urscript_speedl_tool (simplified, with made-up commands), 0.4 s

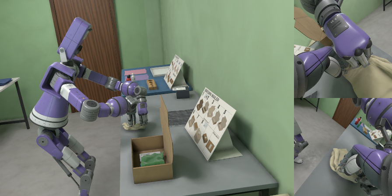R -177 734 1616, 0 100 2, -9 -2 100, 0, tips 15 39 124, 23 50 125, 5 50 126, -12 47 122. L -99 735 1618, 0 100 -1, -9 1 100, 0, tips 16 -39 124, 22 -51 126, 4 -51 125, -12 -47 122. Base. Camera 779, -3 33 95, 100 9 0

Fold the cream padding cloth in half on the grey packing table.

right: speedl(in_tool([-0.001, -0.046, 0.037, 0.00, 0.00, 0.00]), a=5)
right: rq_move(255)
right: set_thumb([0.000, 0.000, 0.000])
right: set_index([0.000, 0.000, 0.000])
right: set_middle([0.000, 0.000, 0.000])
right: set_ring([0.000, 0.000, 0.000])
left: speedl(in_tool([-0.002, -0.044, 0.038, 0.00, 0.00, 0.00]), a=5)
left: rq_move(255)
left: set_thumb([0.000, 0.000, 0.000])
left: set_index([0.000, 0.000, 0.000])
left: set_middle([0.000, 0.000, 0.000])
left: set_ring([0.000, 0.000, 0.000])
set_base([0.000, 0.000, 0.000])
